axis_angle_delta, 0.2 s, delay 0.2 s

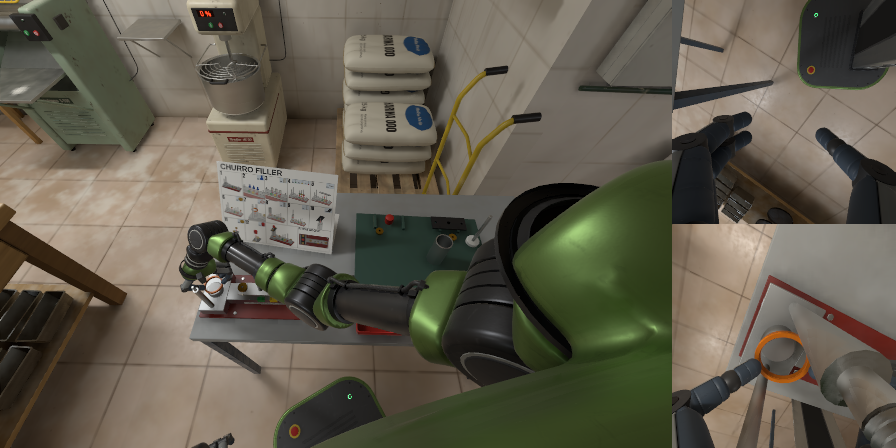R 587 140 912, -1 -1 -100, 2 -100 1, 45, tips 0 -31 129, 12 32 131, -12 31 131. L 139 217 892, 27 -2 -96, -96 7 -27, 70, tips 0 44 145, 12 -43 147, -12 -43 147. Base. Head -28 54. Camera 96 -32 1731, 51 -27 -81, -47 -88 0

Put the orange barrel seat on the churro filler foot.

right position: 0.1 0.7 -0.9; rotation: 0.53 -0.74 -0.41 1.9; gripper: 3.0; thumb: 0.0 1.8 -0.9; index: 0.0 -1.4 -0.5; middle: 0.0 -1.4 -0.5
left position: 0.0 0.0 0.0; gripper: 7.0; thumb: 0.0 0.0 0.0; index: 0.0 0.0 0.0; middle: 0.0 0.0 0.0
